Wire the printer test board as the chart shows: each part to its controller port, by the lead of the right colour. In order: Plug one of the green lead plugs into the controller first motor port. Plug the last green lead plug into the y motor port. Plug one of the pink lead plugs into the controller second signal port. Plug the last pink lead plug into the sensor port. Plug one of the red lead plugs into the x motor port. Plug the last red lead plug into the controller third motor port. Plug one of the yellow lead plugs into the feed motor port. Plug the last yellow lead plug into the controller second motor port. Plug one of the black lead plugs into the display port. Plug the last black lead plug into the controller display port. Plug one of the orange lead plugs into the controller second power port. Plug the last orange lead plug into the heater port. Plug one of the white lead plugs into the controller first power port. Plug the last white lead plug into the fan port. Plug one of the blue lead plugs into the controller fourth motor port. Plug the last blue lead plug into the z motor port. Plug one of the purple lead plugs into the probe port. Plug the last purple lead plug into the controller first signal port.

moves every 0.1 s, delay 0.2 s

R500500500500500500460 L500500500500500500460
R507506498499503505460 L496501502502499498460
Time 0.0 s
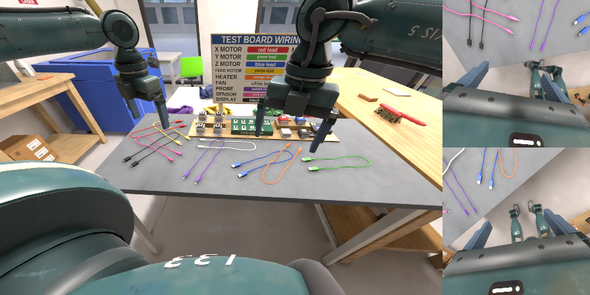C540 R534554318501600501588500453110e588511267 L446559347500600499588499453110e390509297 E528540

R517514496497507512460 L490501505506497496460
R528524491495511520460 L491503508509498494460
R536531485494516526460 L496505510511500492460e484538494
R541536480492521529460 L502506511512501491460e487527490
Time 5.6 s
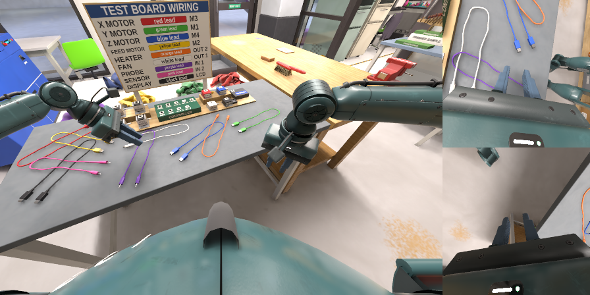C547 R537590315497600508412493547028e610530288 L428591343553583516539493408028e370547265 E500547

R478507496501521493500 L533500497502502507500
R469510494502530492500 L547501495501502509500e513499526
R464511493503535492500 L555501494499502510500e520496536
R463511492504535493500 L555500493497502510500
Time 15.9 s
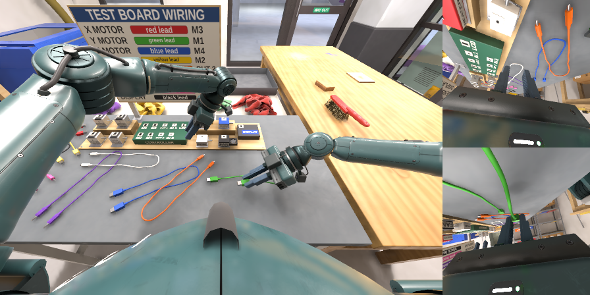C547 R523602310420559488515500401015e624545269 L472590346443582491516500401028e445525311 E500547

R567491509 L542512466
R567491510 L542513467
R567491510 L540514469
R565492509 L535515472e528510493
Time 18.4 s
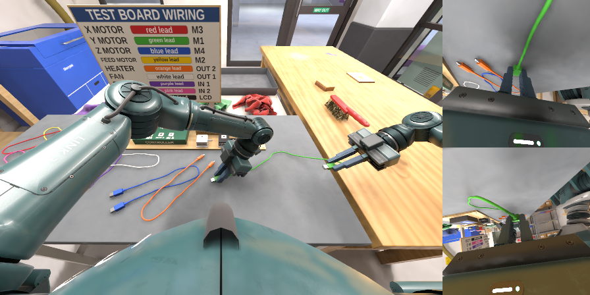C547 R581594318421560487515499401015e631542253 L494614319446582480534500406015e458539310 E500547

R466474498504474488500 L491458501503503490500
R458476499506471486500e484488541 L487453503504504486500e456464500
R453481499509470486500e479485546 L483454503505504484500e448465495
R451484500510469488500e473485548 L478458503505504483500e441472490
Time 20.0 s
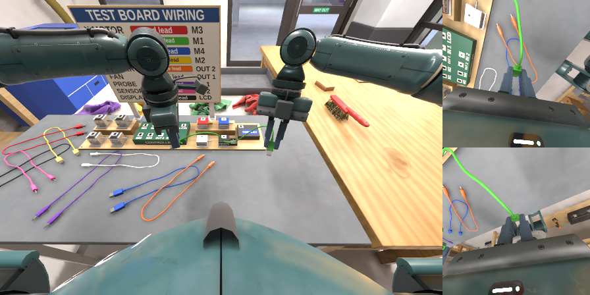C547 R531573319490594468596500471015e600527296 L467574322499600500521500402015e398518295 E500547

B501504500
B503509500
B505515501
B507520501
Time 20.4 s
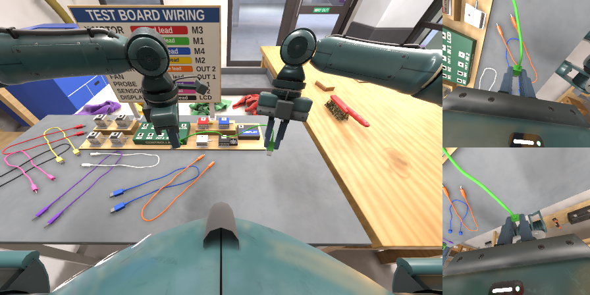C547 R531573319490594467596500471015e600527297 L467574322499600500521500402015e397518296 E500547

B508525501
B509529500
B510532501
B511534501
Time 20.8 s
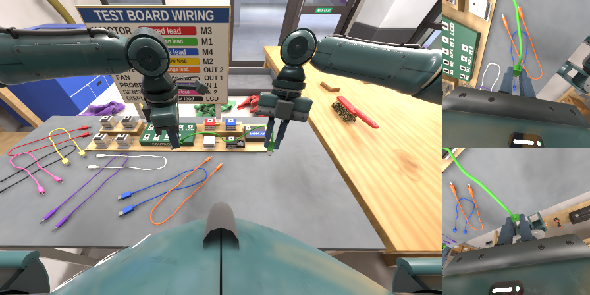C547 R531574319490594467596500471015e598527297 L467574322499600500521500402015e396518296 E500547

B511535501
B511536501
B511535501
B511533501
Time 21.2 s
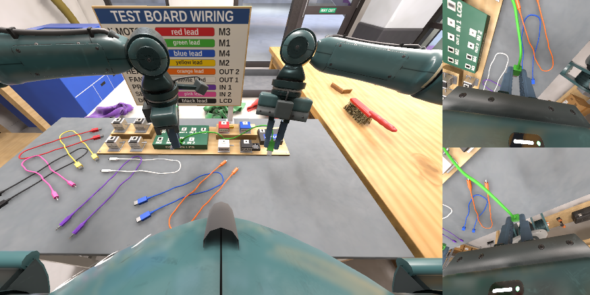C547 R531574319490594467596500471015e600527296 L467574322499600500521500402015e398518295 E500547

B510530501
B509527500
B507523500
B506519501
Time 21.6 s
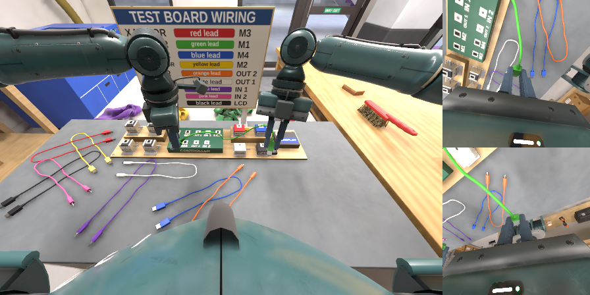C547 R531574319490594467596500471015e599527297 L467574322499600500521500402015e396518296 E500547

B504513501
B502507500
hold
hold
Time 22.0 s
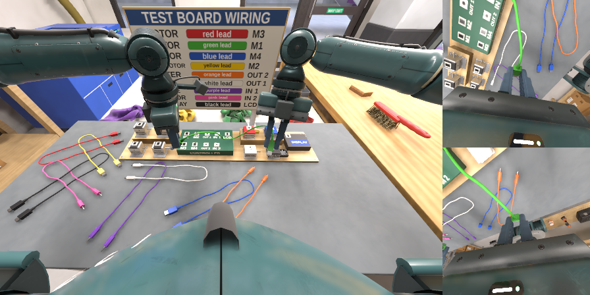C547 R531573319490594467596500471015e600527296 L467574322499600500521500402015e398518295 E500547

hold
hold
hold
hold
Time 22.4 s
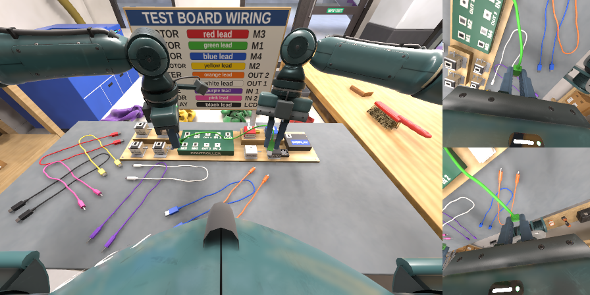C547 R531573319490594467596500471015e600527296 L467574322499600500521500402015e398518295 E500547

R492500501502496499500 L494499501500501498500
R480500503505490499500 L487497502501501495500
R463500505509482498500 L475495504502502491500
R449500507513475499500 L466494507502503487500
R441500509516472500500e448489520 L461493508502503485500
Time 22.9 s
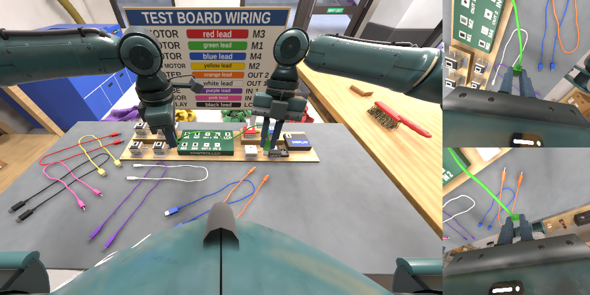C547 R525574320494596471598500481015e592526301 L463573323504600501520500402015e390520290 E500547

R438500510516471502500e445489516 L461492510502503485500
R436500509516470504500e448493511 L469494517502504485500
R436500511516469506500e452497507 L477498526502504485500
R443501519515469508500e463501504 L485500536502503485500
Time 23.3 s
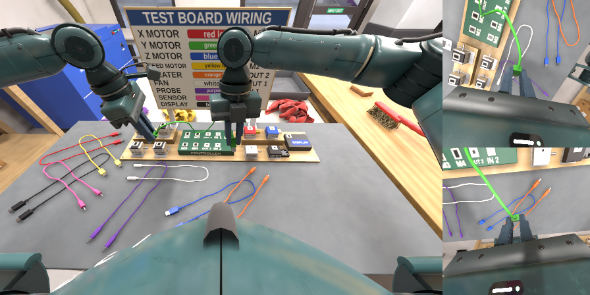C547 R499574323502600493597500524015e568522309 L447570327527596504515499401015e376528275 E500547

R452504530513470510500 L492501542502503485500
R464509544512470512500 L496503544502504485500
R475512556512470513500 L496503545502504485500
R480512561510469514500 L495503545501503484500e518509525
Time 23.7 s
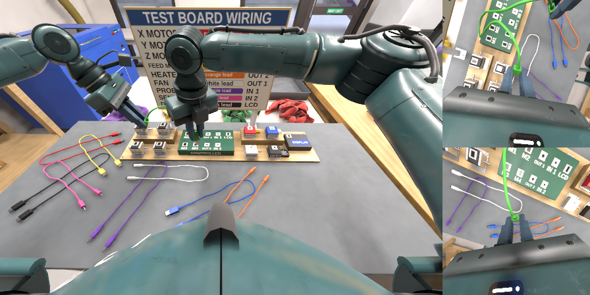C547 R475575333489599513576500566015e555525311 L441569343549587504509499400015e377533278 E500547

R481513560509469515500 L495503542501503484500
R484517552508470516500 L496509537501503485500
R489523541506471516500 L498516531500503485500
R495529526504475515500 L500524521500503487500
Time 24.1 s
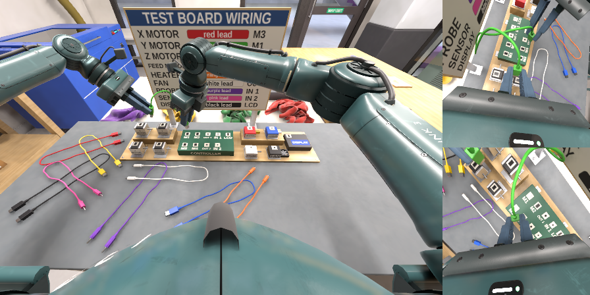C547 R466580358462591514537501593015e550538312 L439571362569572502503500400015e386538289 E500547

R498532515502480512500 L501530512501502490500
R500528507501489507500 L501527506500501494500
R500521502501495503500 L500520502500500497500
R501512501 L501512500
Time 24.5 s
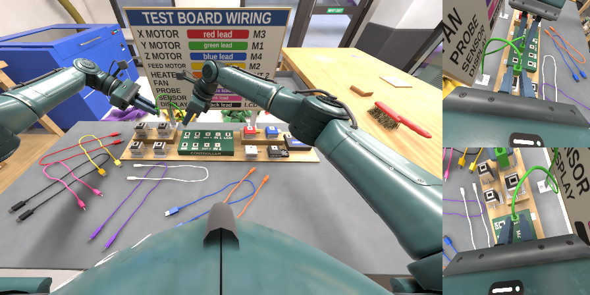C547 R463592368443582502503500600015e544550310 L439582370581559499499500400015e395547296 E500547

R501506501 L500506500
R501503500
R500502500 L500502500
R500502500
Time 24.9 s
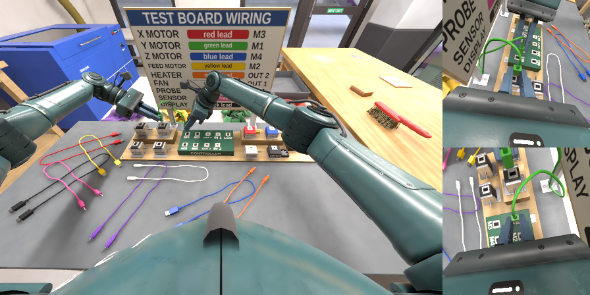C547 R463597368442581501501500600015e543552309 L439586370582557499499500400015e395549296 E500547

L500501500
hold
hold
hold
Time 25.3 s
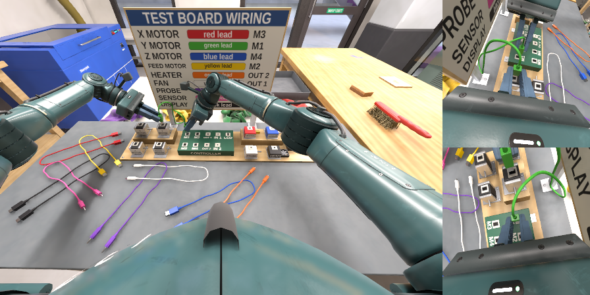C547 R463598368442581501501500600015e543552309 L439587370582557499499500400015e395550296 E500547

L499503501500501499500
L498505501501501497500
L499508501
L499510500
L500512500
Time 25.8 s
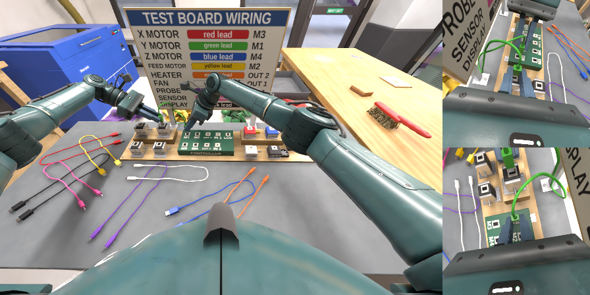C547 R463598368442581501501500600015e543552309 L438588371583555499498501400015e397551297 E500547

L500516500
L500517500
R500501501 L501520500
L500518500
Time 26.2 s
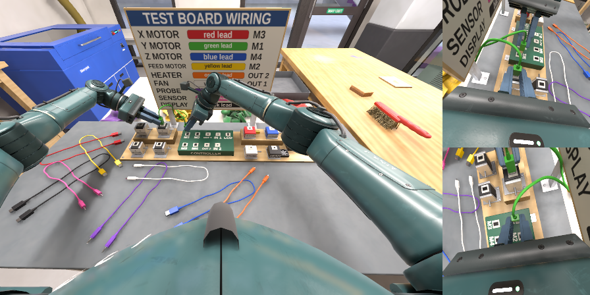C547 R463598368442581501501499600015e543553310 L438592371584554500498502400015e398553298 E500547

R500502502499500500500 L500519500
hold
L501520500
R499501502
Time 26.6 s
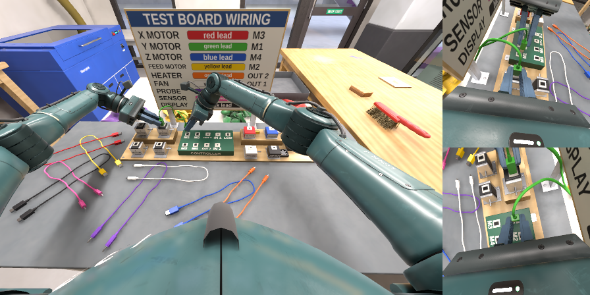C547 R463598369441581501501500600015e543553310 L438592372585552500499502400015e399554298 E500547

hold
hold
R499504504
R498507506
R498510505
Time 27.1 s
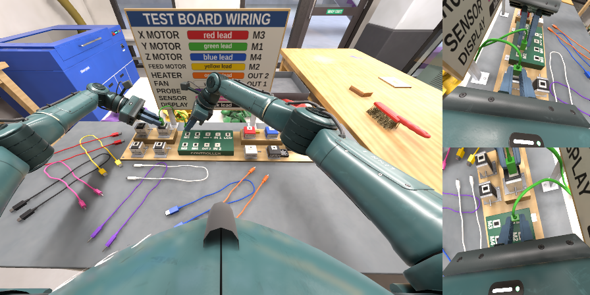C547 R463598369441581501501500600015e542553310 L438592372585552500499502400015e399554299 E500547

R499512503
R500514503
R500516502
R499519502
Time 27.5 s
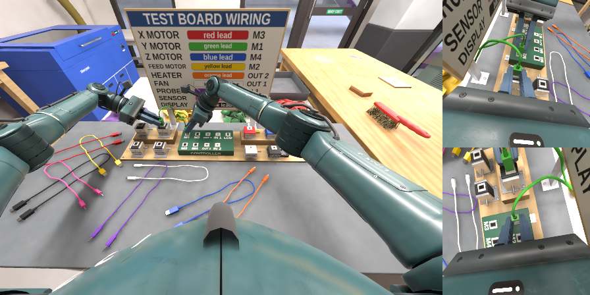C547 R463602370441581501501500600015e539554309 L438592372585552500499502400015e399554299 E500547

R499519502
R499520502
R499517502
hold
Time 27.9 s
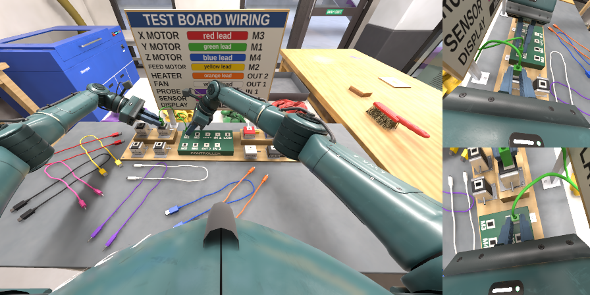C547 R463604370440580501501499600015e538555309 L438592372585553501499503400015e399554299 E500547

hold
R500513501 L500515500
R501509500499501498513 L499511501498500503513
R501508500 L499510501498500503500
hold
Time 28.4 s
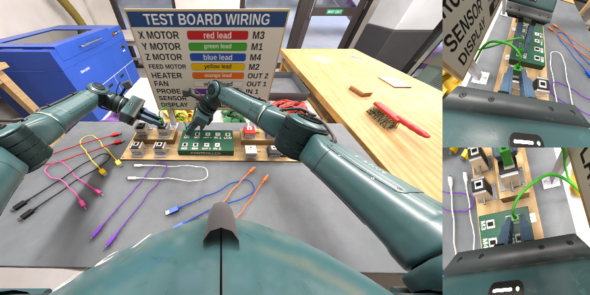C547 R463604369441580501501499600017e540556309 L438592372585553500499502400015e398554298 E500547

hold
R500500501 L499506497
R504492500 L494499497498501502500
R509480499 L487489498497501502500
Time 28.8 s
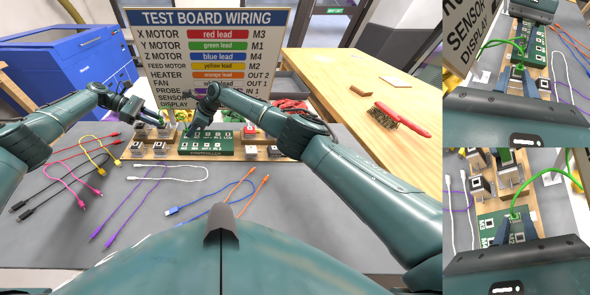C547 R463605369441581501502500600028e541556308 L438593372584554501500502400027e398554298 E500547

R512466499 L482472500498500501500
R513458499 L482463500499499502500
R510461495499499499500 L486465497499495505500
R506467491 L491470492500492508500e467482477
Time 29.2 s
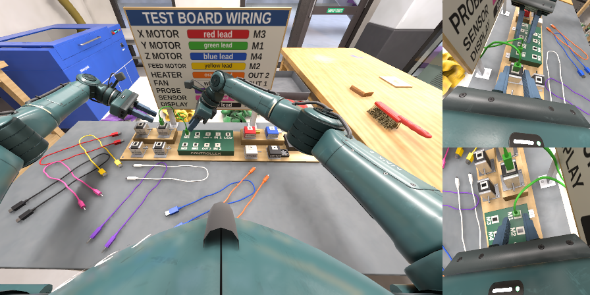C547 R468592368442581501502500600028e549551310 L431583371583556499500499400028e397548298 E500547

R503474486500500499500 L493477487500489509500e463482469
R503485478500500498500e522491501 L496487479499487511500
R503493472500500498500 L498495472499487512500
R503496468500500498500 L498496469498486512500
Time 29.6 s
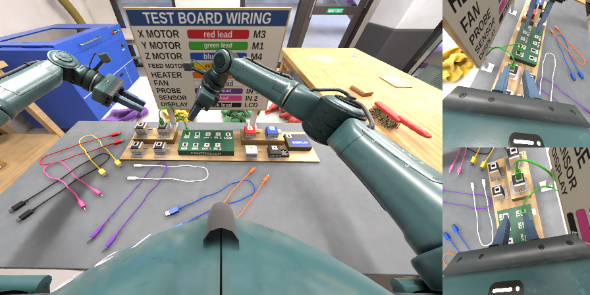C547 R470580360444583500501500600028e556546311 L428572364571569512519498402028e382541285 E500547

R503497460499500497500 L498498461496483514500
R503498452499500497500 L498499453495481516500
R506499445500499497500 L499501446493479517500
R510501443500499497500e524495496 L502504443491477517500
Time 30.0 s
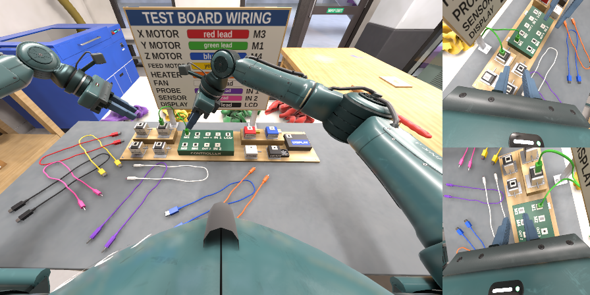C547 R471579345447585501502501600028e567546310 L427572348552582523541499409028e370536267 E500547

R512503451499500497500e521494496 L504507450490480515500
R513503463499500498500e517498496 L505508461491484512500e498495494
R510503478499499498500e510500497 L504507477493490507500
R504501491e503500499 L503504491497496503500
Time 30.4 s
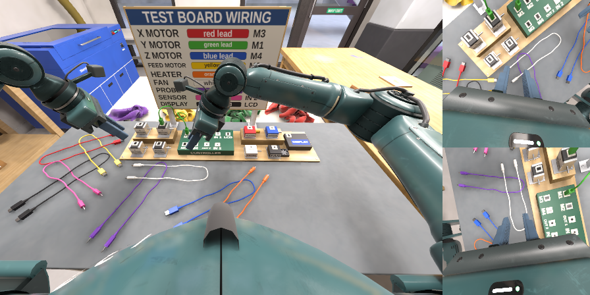C547 R476579324450587501502500600028e577544308 L428574327525594523566501425028e367534258 E500547

L501502498
R499500500500500500500
R500500500
hold
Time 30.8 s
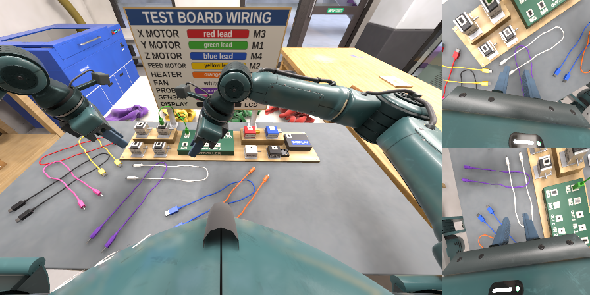C547 R477579321451587500501501600028e578544308 L428575325521595522569501428028e367534258 E500547

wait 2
B500502500
B500505501
B499508502
B499511503
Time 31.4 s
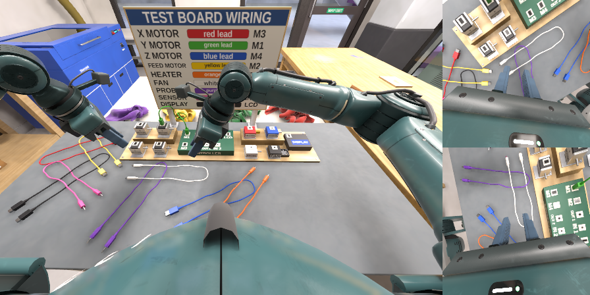C547 R477579321451587500501501600028e577544308 L428575325521595522569501428028e366534258 E500547

B499515503
B499518504
B499521505
B499523505
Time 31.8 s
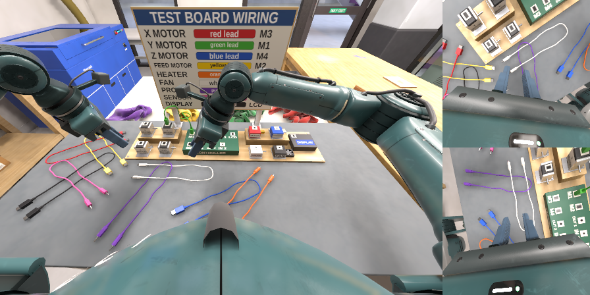C547 R477580321451587500501501600028e578544308 L428575325521595522569501428028e367534258 E500547

B499526506
B499528506
B498530507
B498532507
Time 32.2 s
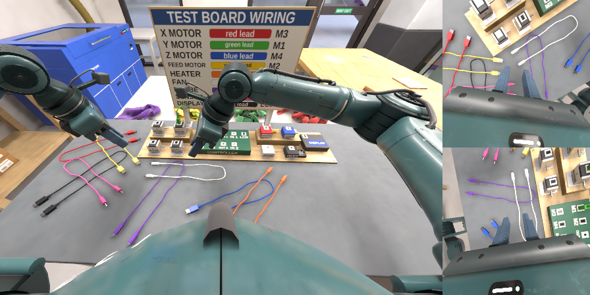C547 R477580321451587500501501600028e576544308 L428575325521595522569501428028e365534258 E500547

R500500500 B498534508
B498536508
B498537508
B498537509
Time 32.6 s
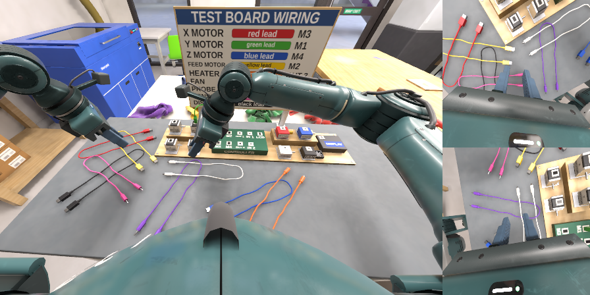C547 R477580322451587500501501600028e578544308 L428575325521595522569501428028e367534258 E500547

B498538509
B498538509
B497539508
B497539509
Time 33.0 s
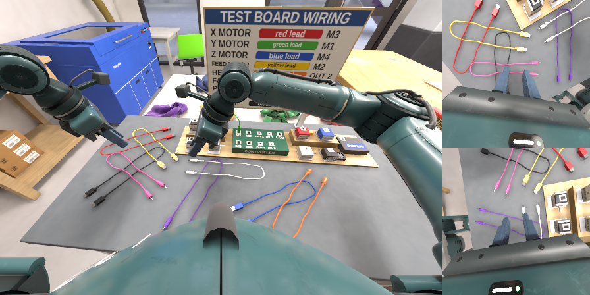C547 R477580322451587500501501600028e575544308 L428575325521595522569501428028e365534258 E500547

B498538509
B498537509
B498537508
B498535508
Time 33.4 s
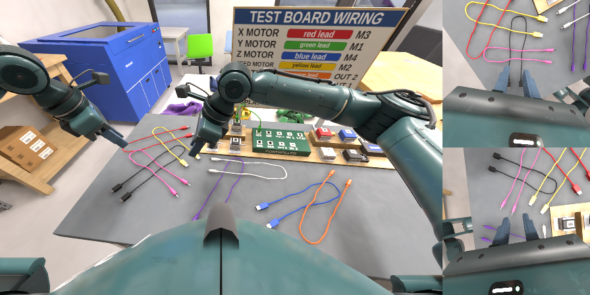C547 R477580322451587500501501600028e578544308 L428575325521595522569501428028e367534258 E500547

B498534507
B498532507
B499530507
B499527507
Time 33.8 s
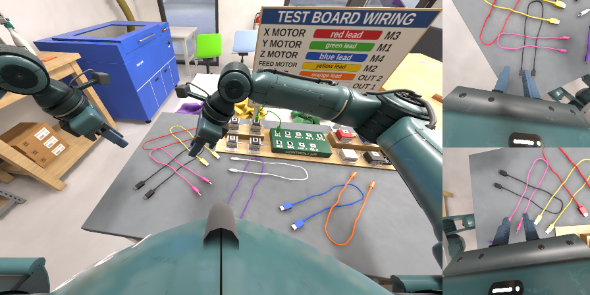C547 R477580322451587500501501600028e576544308 L428575325521595522569501428028e365534258 E500547

B499525506
B498523505
B499520504
B499517504
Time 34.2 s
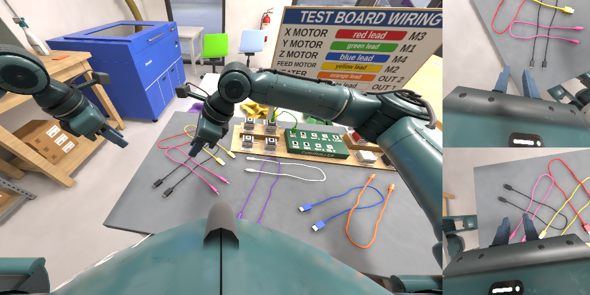C547 R477580322451587500501501600028e577544308 L428575325521595522569501428028e366534258 E500547

B499514503
B499511502
B500508502
B500505501
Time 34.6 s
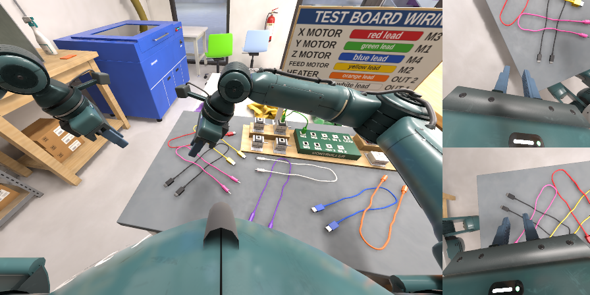C547 R477580322451587500501501600028e578544308 L428575325521595522569501428028e367534258 E500547

hold
hold
R509500500 L506502499498496502500
R520501500501500499500 L513506498494491504500
